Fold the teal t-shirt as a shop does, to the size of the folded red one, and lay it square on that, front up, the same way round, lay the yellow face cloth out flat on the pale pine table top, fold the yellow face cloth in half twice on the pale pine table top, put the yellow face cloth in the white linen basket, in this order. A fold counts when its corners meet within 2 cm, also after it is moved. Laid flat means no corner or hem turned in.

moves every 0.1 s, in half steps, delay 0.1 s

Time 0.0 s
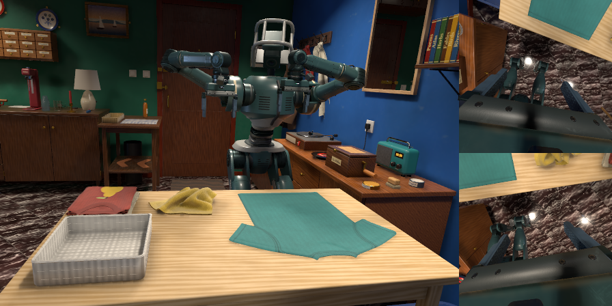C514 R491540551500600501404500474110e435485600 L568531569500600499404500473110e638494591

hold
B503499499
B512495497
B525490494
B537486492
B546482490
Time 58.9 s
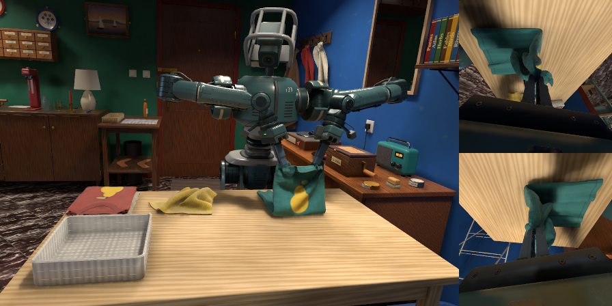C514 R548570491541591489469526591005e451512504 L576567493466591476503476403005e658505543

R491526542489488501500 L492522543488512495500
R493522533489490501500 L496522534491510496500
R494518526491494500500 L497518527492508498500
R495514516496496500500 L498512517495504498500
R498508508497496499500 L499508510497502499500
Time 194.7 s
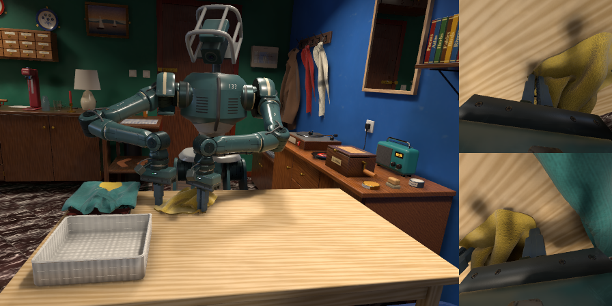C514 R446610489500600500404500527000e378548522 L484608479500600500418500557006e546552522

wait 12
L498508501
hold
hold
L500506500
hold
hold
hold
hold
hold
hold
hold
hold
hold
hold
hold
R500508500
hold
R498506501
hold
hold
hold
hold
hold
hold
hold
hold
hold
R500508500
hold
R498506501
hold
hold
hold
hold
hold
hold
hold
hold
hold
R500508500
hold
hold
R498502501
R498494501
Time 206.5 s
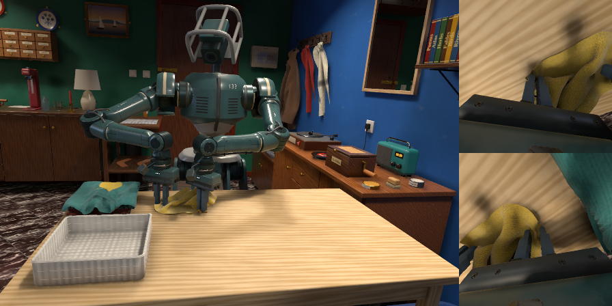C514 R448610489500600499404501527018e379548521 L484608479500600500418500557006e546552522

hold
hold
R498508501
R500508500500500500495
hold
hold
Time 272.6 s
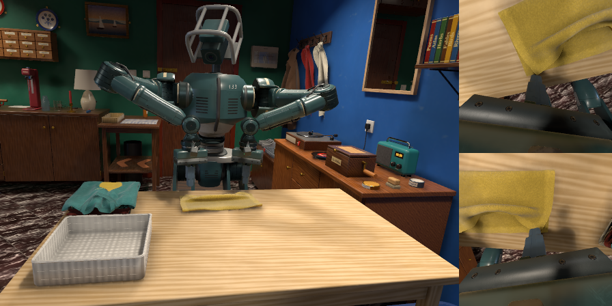C514 R469598504500600500412500452000e403505502 L520598520500600498404501528000e589514532

R490520508500496500500 L493512499503488501500
R493512504 L496508497501492502500
R497504502500498500500
hold
hold
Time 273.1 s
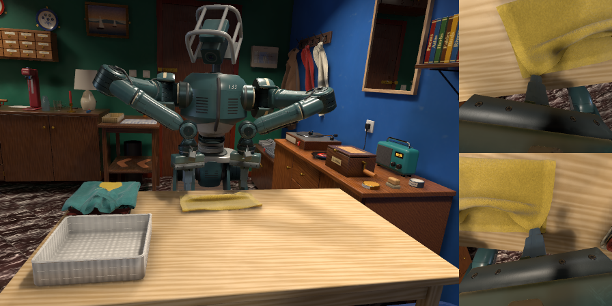C514 R467601506500600500414500449000e402508502 L519600520500600500402500520000e587516530

R502504499 L499502498
R503510496 L500508496
R503516496 L499516494
R503520498 L498520492
R503520498 L497520490
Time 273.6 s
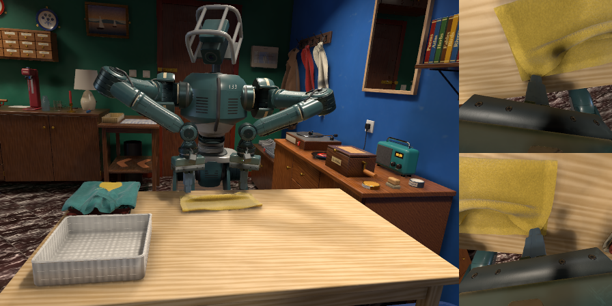C514 R468605505500600500414500449000e404510501 L519603518500600500402500520000e587518529

R503518496 L498518492
R501512497 L499512494
hold
R500502500 L500502500
hold
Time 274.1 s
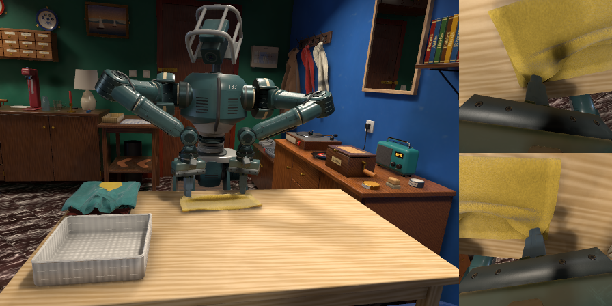C514 R468607505500600500414500449000e404512501 L518606517500600500402500520000e586520529

R500502500 L500502500
L500502500
R500502500 L500502500
L500502500
R500502500 L500502500
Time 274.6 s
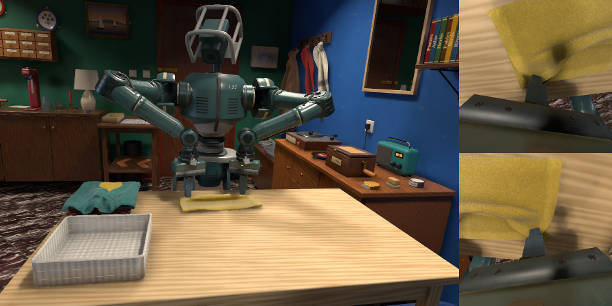C514 R468608505500600500414500449000e405512500 L519606517500600500402500520000e586520529

R500502500 L500502500
R500502500 L500502500
R500502500 L500502500
L500502500
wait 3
R500502500500498500500 L503502501500502500500
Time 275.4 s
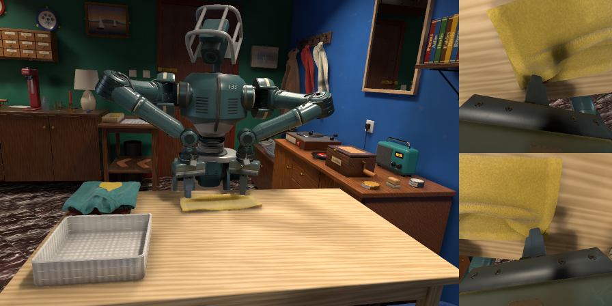C514 R468608505500600500414500449000e405512500 L519607517500600500402500520000e586521529

R497502499500496500500 L504502503500504500500
R496502500500492500500 L505500502500506500500
R496500500500490500500 L508500502500508500500
R494500501500488500500 L511502503500510500500
R493502499500486500500 L511502503500512500500
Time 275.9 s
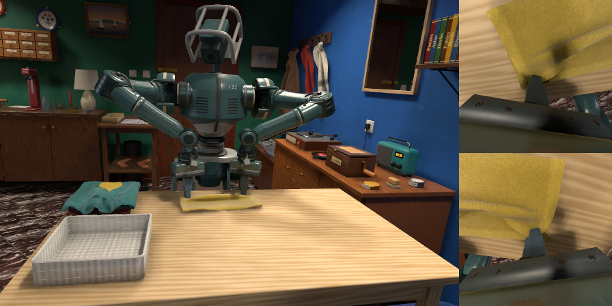C514 R467608505500600500417500444000e404512501 L520607518500600500403500526000e587520529

R493502499500486500500 L509502504502512499500
R493502499500486500500 L509502504501510497500
R491500500500486500500 L511500503499510498500
R492500502500488500500 L511500503500512500500
R494502501500488500500 L511502503500512500500
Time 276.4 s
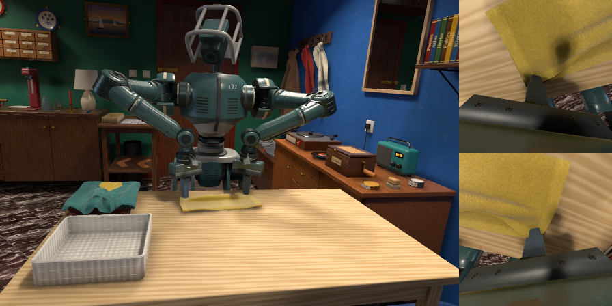C514 R465608505500600500426500433000e402512501 L522607519500600500407500536000e588520530

R494502501501488502500 L511502503500510500500
R494502501501488502500 L509502504500510500500
R494502501500490500500 L508502502500508500500
R496500500500494500500
L503500501502502499500
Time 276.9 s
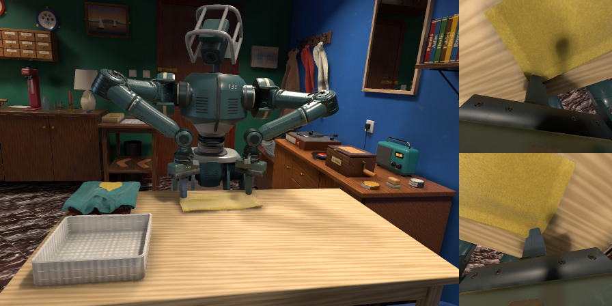C514 R464608505500600500433500426000e401511502 L525607519500600500410500544000e591519532

hold
hold
hold
R500496500 L500498500
R500492500e490508503 L500492500
R500488500e484508504 L502488499
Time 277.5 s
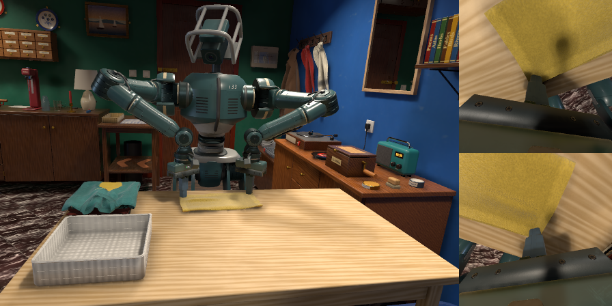C514 R464608505500600500433500426000e401511502 L525607519500600500411500545000e591519532

R502484499500500500510e489506504 L502486499
R505474497500502500506 L503478498
R510466497500504500507 L507472496500500500510
R514466497500510500500 L511472496500496500507
R520472496500514500517 L517474497500492500509
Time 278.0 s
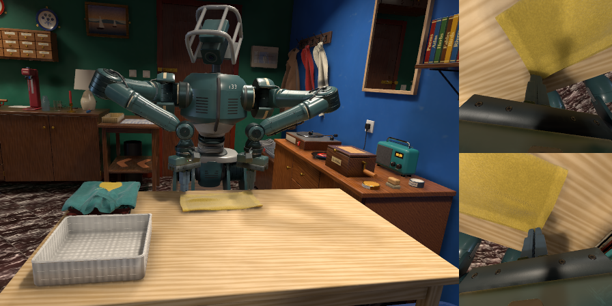C514 R465601505500600500431500427006e398511503 L526601519500600500410500544003e592516534

R526476493500516500500 L525478495500492500500
R528476493500518500509 L530482492500492500505
R531480494500518500500 L535482492500492500500
R535482492500518500509 L538484495500490500505
R537484493500518500500 L540484494499490498500
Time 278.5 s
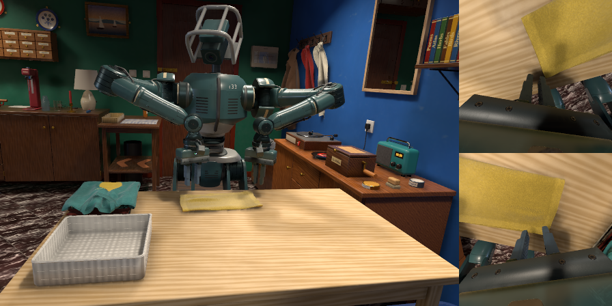C514 R474594503500600500419500441036e405508501 L535595517500600500407500536017e600512542

R536484494500516500507 L540484494499492498503
R536486494500516500500 L539484492500492500500
R536486494499518498505 L537484493500492500503
R536488494499518498500 L535484492500490500500e518488529
R537488493500516500505 L533484493500490500503
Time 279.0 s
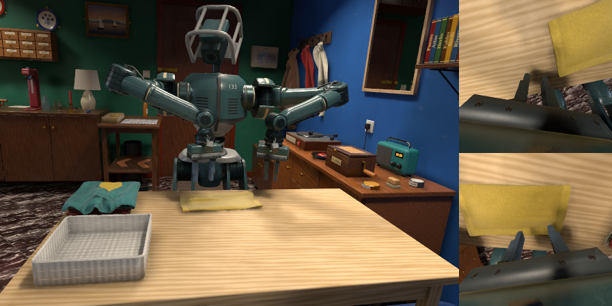C514 R484590501500600500411500455048e414507499 L546590515500600500404500528023e607510551

R540490494500516500500 L535484492500490500500
R541490495500518500505 L535484492500490500503
R540492494500516500500e539492496 L532484491499490498500
R538492495500514500500 L530486492499490498500
R528496496500512500500 L523492496500492500500
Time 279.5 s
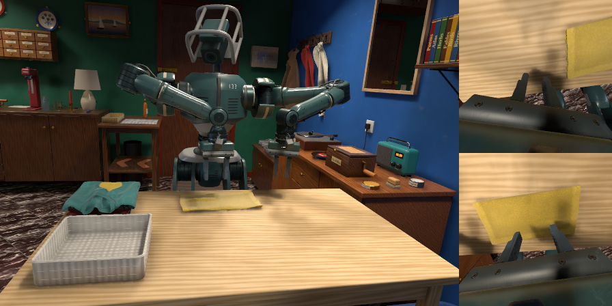C514 R493588499499600500405499468058e422506498 L554586514500600499402500520029e610509557

R517498497 L514494497
R508498498499502498500 L505496497500498500500
hold
R500500500
hold
hold
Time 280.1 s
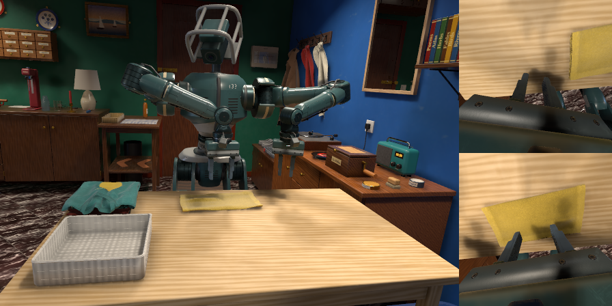C514 R497587499500600500404500472058e426505497 L557585513500600499401500516029e611509560

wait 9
R498508501500500500504
R499518503
R500530504502502499500
R500538504
R501542506500502500500
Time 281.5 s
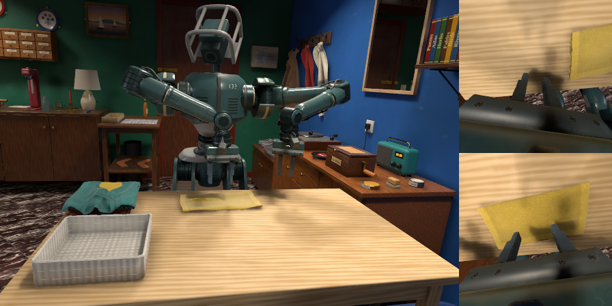C514 R497593500500600500404500473062e427509497 L557585513500600499401500516029e611509560

R501542506
R501542506
R500542504500502500500
R500532504
R499520503
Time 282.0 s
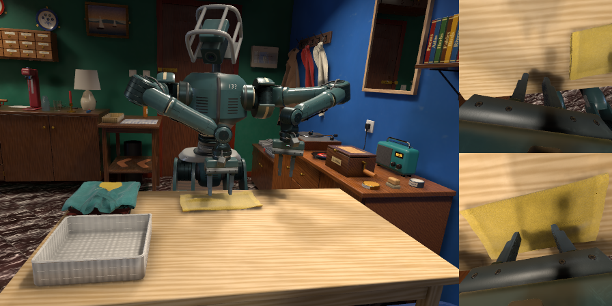C514 R497604502500600500403500474062e430515496 L557585513500600499401500516029e611509560

R499510503
hold
hold
R500502500
R502510499
R502516499
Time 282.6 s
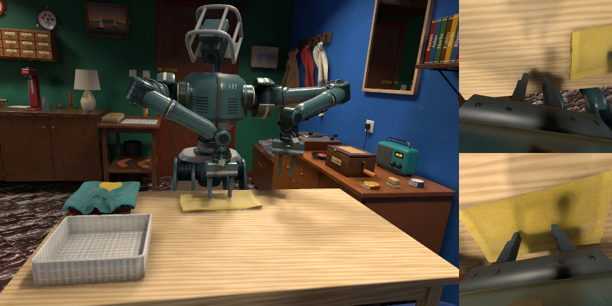C514 R497607502500600500403500474062e430517496 L557585513500600499401500516029e611509560

R499514498
R499510498
R500508500
hold
R500504500
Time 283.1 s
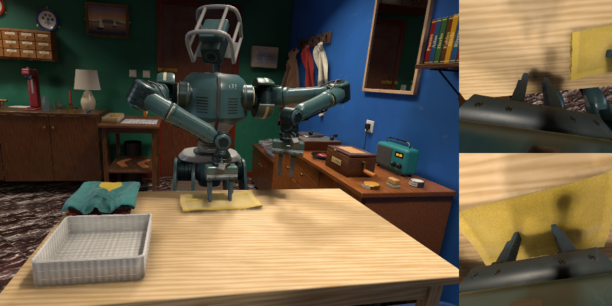C514 R497609502500600500403500474062e430518496 L557585513500600499401500516029e611509560

R500506500
hold
hold
hold
hold
R500506500
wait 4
R500506500500500500490
R500506500500500500490
R500506500500500500490
hold
R498506501501500502495
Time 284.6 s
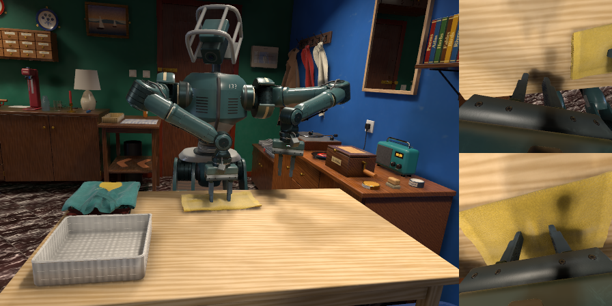C514 R497609502500600500403500474053e431518496 L557585513500600499401500516029e611509560

hold
R498506501500500500500
hold
R498506501500500500492
hold
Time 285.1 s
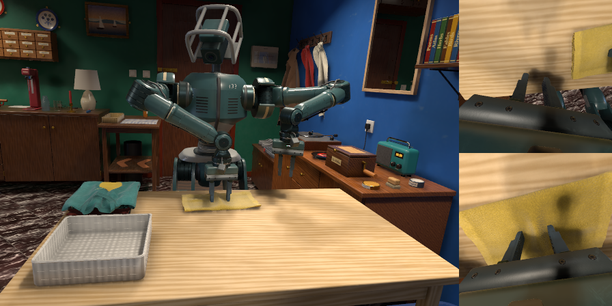C514 R497609502500600500403500474041e431518496 L557585513500600499401500516029e611509560

hold
hold
R498506501501500502492
hold
hold
hold
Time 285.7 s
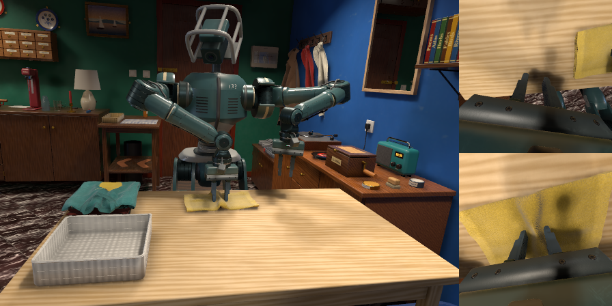C514 R497609502500600500403500474033e431518496 L557585513500600499401500516029e611509560

R498508501500500500493
hold
R498506501
hold
R498506501500500500492
hold
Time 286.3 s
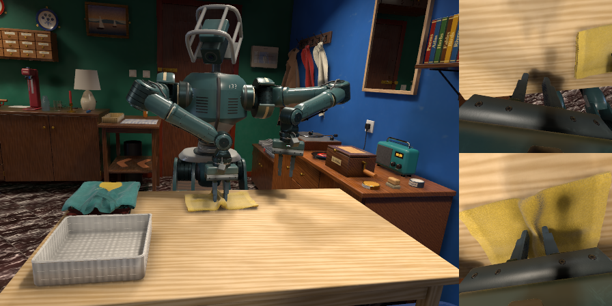C514 R497609502500600500403500474023e431518496 L557585513500600499401500516029e611509560

hold
hold
R498506501501500502493
hold
hold
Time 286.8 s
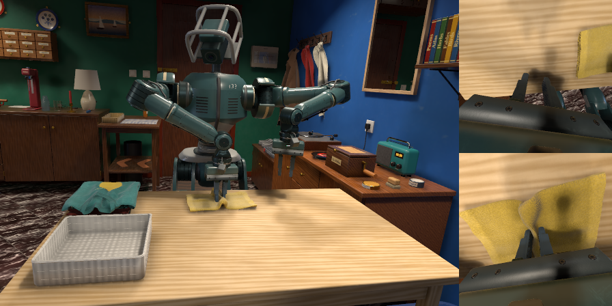C514 R497609502500600500403500474015e431518496 L557585513500600499401500516029e611509560

hold
R498508501500500500493
hold
R498506501
hold
R498506501501500502495
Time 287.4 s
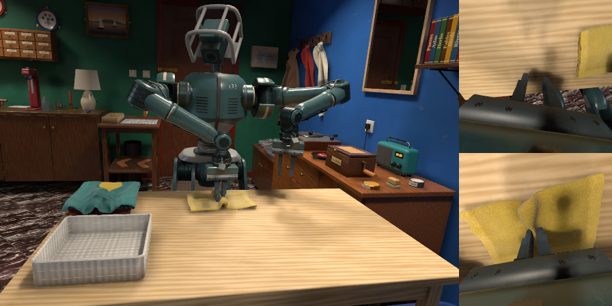C514 R497609502500600500403500474010e431518496 L557585513500600499401500516029e611509560

hold
R498506501500500500495
R498506501500500500495
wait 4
R500502500
hold
R498498501
